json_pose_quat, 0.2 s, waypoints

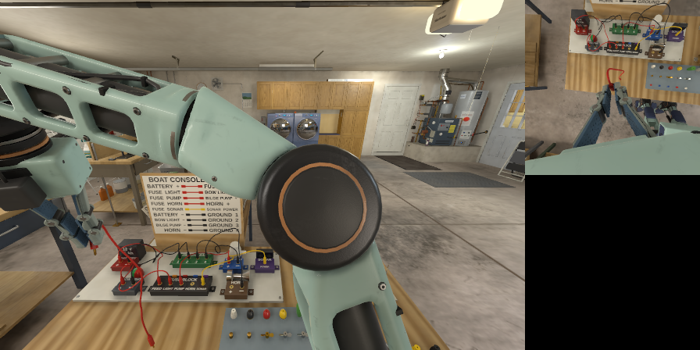R 294 457 461, 33 12 -94, 35 -94 0, 10. Base. Camera 13 136 681, 94 1 -34, 1 -100 0
{"arm": {"position": [0.294, 0.457, 0.461], "rotation": [0.029, -0.969, -0.176, -0.173], "gripper": 0.010}, "base": [0.000, 0.000, 0.000]}

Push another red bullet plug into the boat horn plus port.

{"arm": {"gripper": 0.000}}
